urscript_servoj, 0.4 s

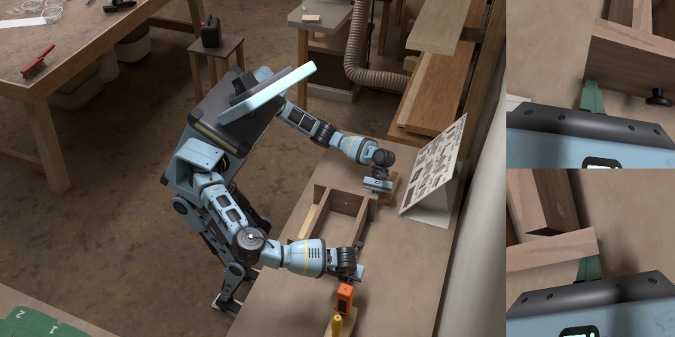R joints 107 40 -92 67 107 -70 111, 613 -253 825, -1 38 -93, 100 2 0, 0. L joints 72 20 -33 72 76 -81 118, 603 99 820, 5 -70 -71, -100 -6 -1, 0. Torso joints 399. Base. Camera 822 -1296 2312, -35 65 -68, 90 43 -5
servoj([1.8613, 0.7036, -1.5989, 1.1743, 1.8639, -1.2206, 1.9342]) # right
rq_move(255) # right
servoj([1.2543, 0.3431, -0.5754, 1.2607, 1.3277, -1.4216, 2.0645]) # left
rq_move(255) # left
set_torso([0.399])
set_base([0.000, 0.000, 0.0000])

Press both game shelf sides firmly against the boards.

servoj([1.8591, 0.6822, -1.5974, 1.1987, 1.8494, -1.2056, 1.9787]) # right
servoj([1.2620, 0.3072, -0.5911, 1.2534, 1.3073, -1.4047, 2.0869]) # left
set_base([0.000, 0.000, -0.0001])
